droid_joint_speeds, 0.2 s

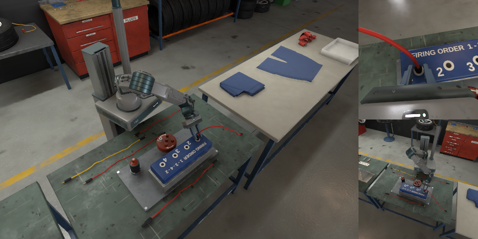R joints 34 54 60 131 -121 64 128, 554 47 162, 61 -23 -76, -34 -94 0, 28. Torso joints 568. Base. Camera 873 -702 1117, -36 60 -71, 84 55 4

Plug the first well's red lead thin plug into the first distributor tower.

[0.01, -0.02, 0.01, 0.02, 0.01, 0.00, 0.01, 0.70, 0.000, 0.000, 0.000, 0.00]
